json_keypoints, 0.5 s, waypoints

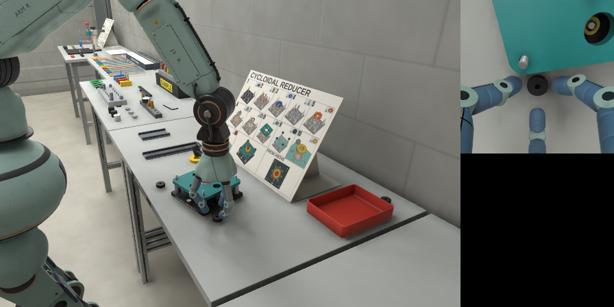R 323 -409 840, 1 3 -100, 78 -63 0, 36, tips 0 -26 147, 22 13 147, -22 13 147. Base. Camera -131 -946 1305, 62 67 -42, 73 -68 0
{"arm": {"points": [321.2, -411.6, 959.7, 301.3, -391.2, 839.9, 344.5, -426.0, 839.6], "thumb": [0.0, -26.3, 147.0], "index": [22.1, 13.1, 146.7], "middle": [-21.9, 12.8, 146.5]}, "base": [0.0, 0.0, 0.000]}

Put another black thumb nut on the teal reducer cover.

{"arm": {"points": [321.6, -411.8, 936.4, 302.2, -391.9, 816.5, 344.5, -426.2, 816.3], "index": [22.2, 13.2, 146.6], "middle": [-22.0, 12.8, 146.6]}, "base": [0.1, 0.0, 0.000]}
